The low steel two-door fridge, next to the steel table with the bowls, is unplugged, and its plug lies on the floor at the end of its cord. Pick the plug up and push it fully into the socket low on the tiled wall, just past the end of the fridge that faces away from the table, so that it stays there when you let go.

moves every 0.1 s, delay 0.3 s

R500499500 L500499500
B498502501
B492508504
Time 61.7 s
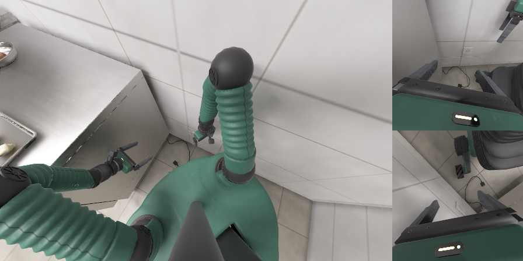C565 R514696321500600500417500444110e522551308 L428680300544565562575510435110e414560246

L500498498 B483516507
B475524510
B468531513
B463536516
B458540518
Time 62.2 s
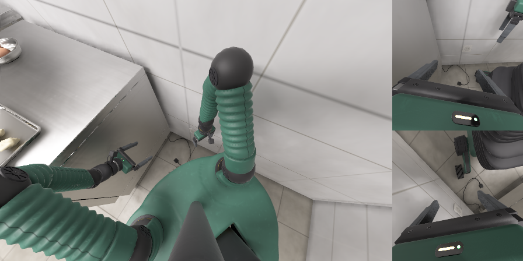C565 R513697320500600499417499444110e521551309 L427680299544566561575510435110e413560247

B454542519
R501498499 B453544519
B453544520
B454543519
L501499500 B457540518
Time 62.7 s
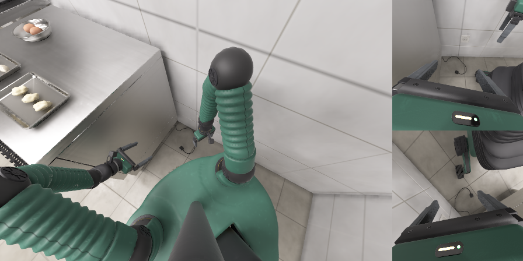C565 R514696321500600500417500444110e522551311 L428680300544565562575510435110e414560250

B462536516
B467531514
L501499501 B474525511
B482517508
B490509504
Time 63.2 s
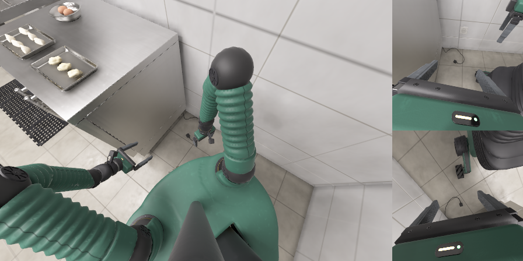C565 R514696322500600500417500444110e523551311 L429680301544565562575510435110e415560250

hold
hold
hold
hold
hold
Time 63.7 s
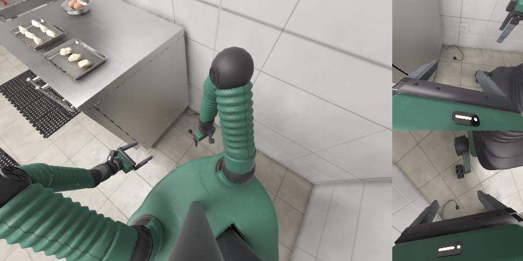C565 R514696322500600500417500444110e522551309 L429680301544565562575510435110e415560246

R500499500
R500502500e500504501 L501502500e500503500
R501506500e500508500 L501506500e500508500
R501510499e500512500 L501510500e500512500
R500513499e500515500 L500513499e501515500
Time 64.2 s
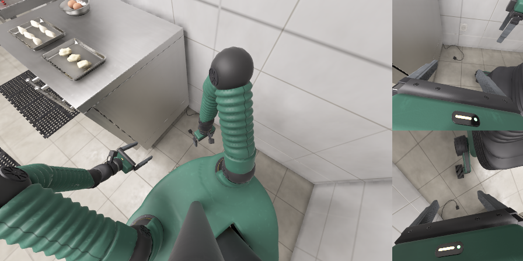C565 R514696321500600500417500444110e522551308 L428680300544565562575510435110e414560246

R500517499e500519500 L500517499e501518500
R500521500e500522501 L500520500e500522501
R500524500e498524503 L501523500e498524501
R500525500e496525504 L501525500e497526502
R500523499e497524503 L500524499e498525502
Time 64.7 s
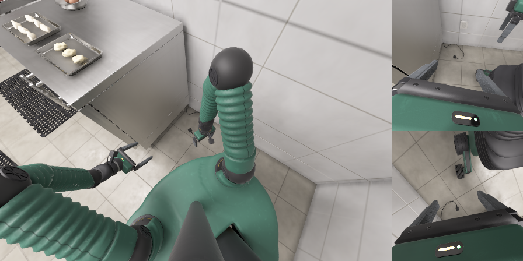C565 R514696321500600500417500444110e521550308 L428680300544565562575510435110e414559246

R501520499e500522501 L500520499e499522501
R501519500e500521500 L500519499e500520500
R500520500e500521500 L501519500e500521500
R500520500e500522500 L500520500e500522500
R501521499e500522501 L500520500e500522500
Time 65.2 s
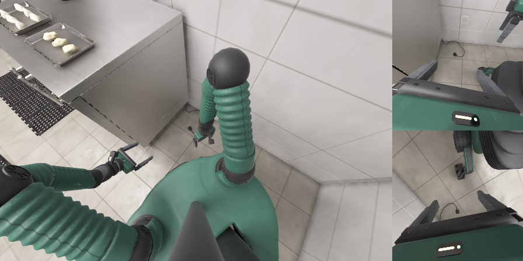C565 R514698321500600500417500444110e520551310 L428682300544565562575510435110e413560247

R501519499e500521500 L500520499e500521500
R500518499e500520499 L501519499e500520500
R500520500e499521501 L501519499e500521501
R500520500e500522501 L500519500e500521501
R500519500e501521500 L500519500e500521500
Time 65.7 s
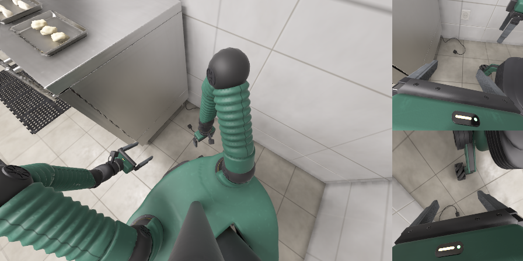C565 R514698321500600500417500444110e520552310 L428682300544565562575510435110e413560247

R500518500e501520499 L500518500e500520500
R500518500e500520499 L500518500e500520500
R500520500e499521501 L500520500e499522501
R501520499e499521501 L501520499e499522501
R501519499e500520500 L501519499e500520500
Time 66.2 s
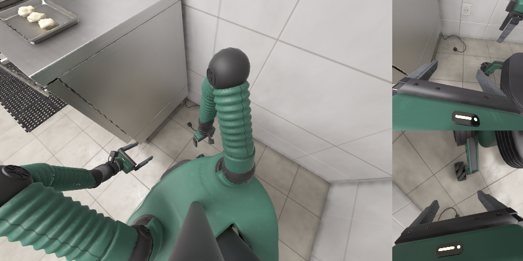C565 R514698321500600500417500444110e520551310 L428682301544565562575510435110e413560247

R500518500e501520499 L500518500e501520499
R500519500e501521499 L500519500e501521500
R500520500e500522500 L500520500e500522500
R500520499e500522501 L500520499e500522500
R500520500e500521500 L500519499e500521500
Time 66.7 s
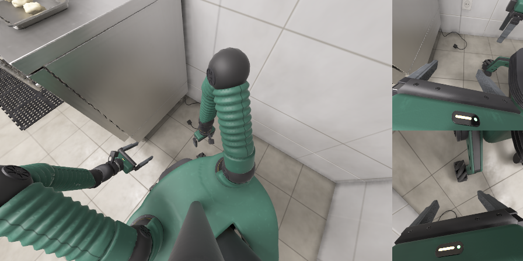C565 R514698321500600500417500444110e520551310 L428682301544565562575510435110e413560247

R500520500e499522501 L501520500e500522500
R500519500e500521500 L500519500e500521500
R501519500e500520500 L500519500e500521500
R501520499e500521500 L500519500e500521501
R500521499e500522501 L500521500e500522501
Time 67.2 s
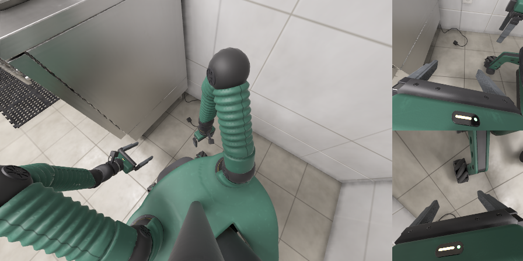C565 R514698321500600500417500444110e520551310 L428682301544565562575510435110e413560247

R500520500e500522500 L500521500e500522500
R500518500e501520499 L501518499e501520499
R500515500e503518497 L500515499e503517498
R500512500e504514496 L500511500e503514498
R500508500e502510497 L500508500e502510499
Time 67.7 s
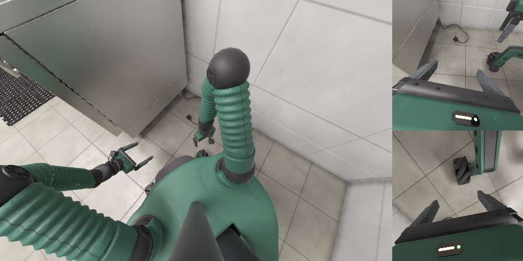C565 R514698321500600500417500444110e520551310 L428682301544565562575510435110e413560247

R500504500e500505500
hold
hold
R500499500
hold
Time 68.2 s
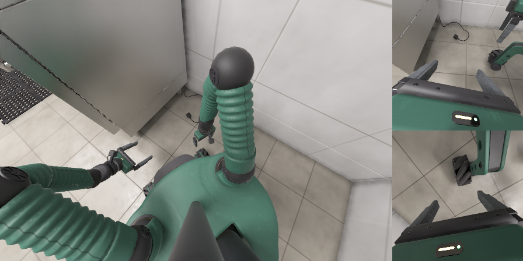C565 R514696321500600500417500444110e522551308 L428680300544565562575510435110e414560246

hold
R499500503500504500460
R497501507500509500500
R495502510500514500500
R494502513501517501500
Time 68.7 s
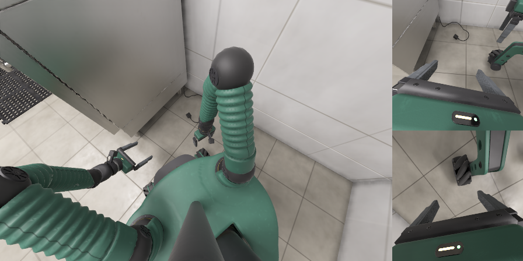C565 R514696321500600500417500444109e522551308 L428680300544565562575510435110e414560246

R493503515501519501500
R493504516500519500500
R494504516500519500500
R494504516500520500500
R494504516500520500500
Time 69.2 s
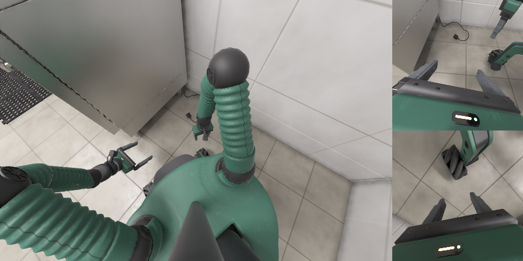C565 R511698328500600500404500471070e520553311 L428680300544565562575510435110e414560246

R494505517500520500500
R494505517501519500500
R495505517501519499500
R495505517501520499500
R495506518501520499500
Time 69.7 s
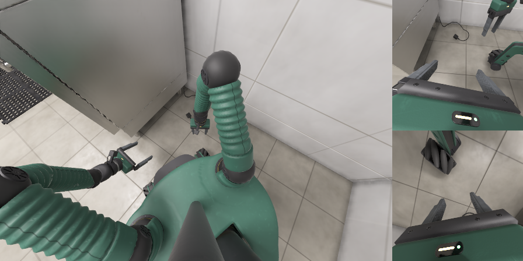C565 R507701337500600500400500507070e517558315 L428680300544565562575510435110e414560246

R496506518501519499500
R496506517501519499500
R496506517502519498500
R496506518503519498500
R496506518504519498500
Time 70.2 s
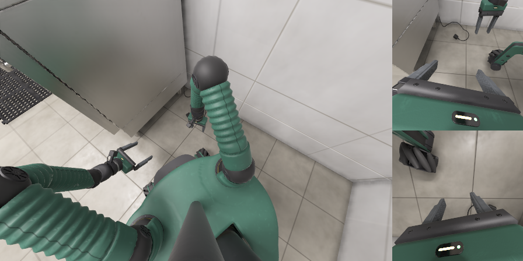C565 R505705346502600500409502542070e512563318 L428680300544565562575510435110e414560246

R496506517504519499500
R496507517505519499500
R497507517505519499500
R497506517506519499500
R497506517507518500500
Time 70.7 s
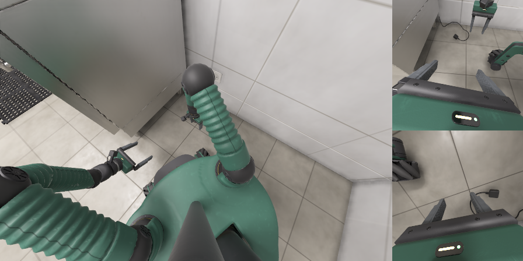C565 R503709356506600504430501571070e504569319 L428680300544565562575510435110e414560246

R497507516508518501500
R497507516508518501500
R497506515508518502500
R497506516509517503500
R497506515509517505500
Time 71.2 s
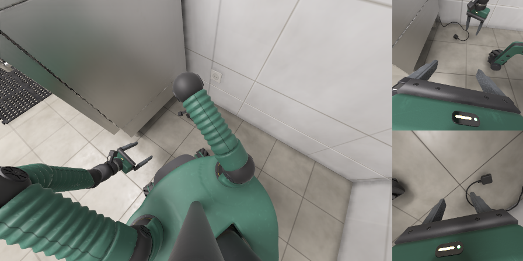C565 R501713364509599513459492591070e496576319 L428680300544565562575510435110e414560246

R497506514509517506500
R497506514509516507500
R496506513509515507500
R497505512509515509500
R497505511508515510500
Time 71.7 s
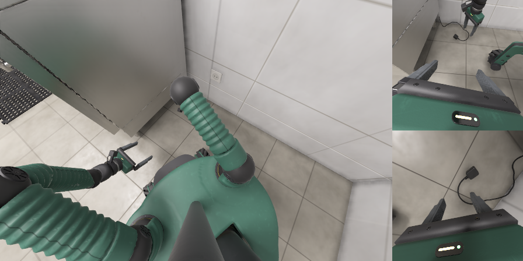C565 R499717373508597525491476597070e493581320 L428680300544565562575510435110e414560246

R497505511507514511500
R496506510507514512500
R496505510507513514500
R496505509506513515500
R495504509505512515500e544514519
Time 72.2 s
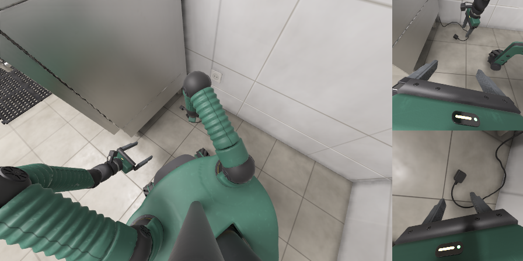C565 R498721379500593537522464590070e503583328 L428680300544565562575510435110e414560246

R495504507504511516500e542517516
R495504507503511517500e546520514
R496504506501510518500
R496504505500509518500
R496504503500509518500
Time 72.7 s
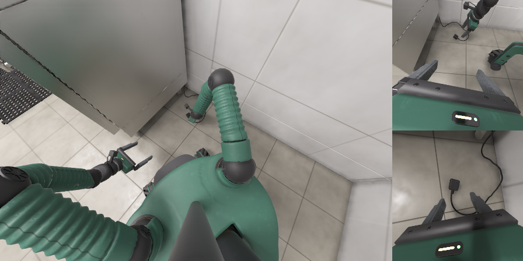C565 R495724383486587547552466578070e525590339 L428680300544565562575510435110e414560246

R496504503499508517500
R496503502498507516500
R497502502497506513500 L500499500
R498501501497504511500
R498501500498503509500
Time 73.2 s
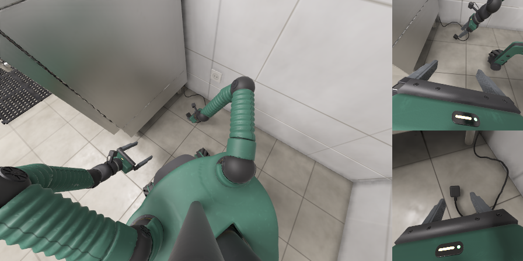C565 R493726386469580551573486567070e550602342 L428680300544565562575510435110e414560246

R499500500499502507500
hold
hold
R500499500500500500500
hold
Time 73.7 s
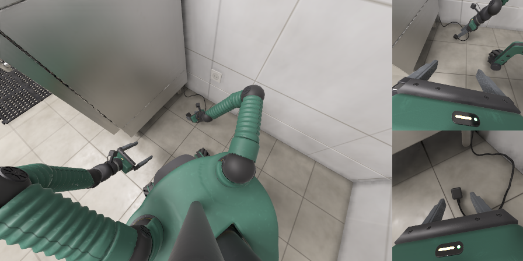C565 R492728387459577550578501562070e563611340 L428680300544565562575510435110e414560246

R499499500
R496504503
R493510507500500500494
R491514510
R490515511500501500490
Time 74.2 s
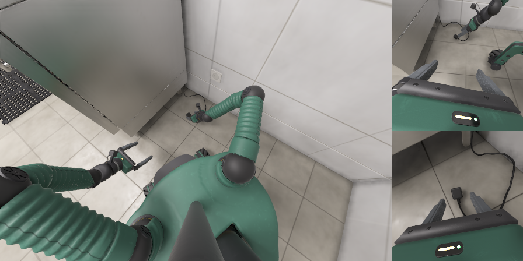C565 R492728387459577550578502562070e564612340 L428680300544565562575510435110e414560246

R492514510
R493512509
R495509507
R496506504
R498502502
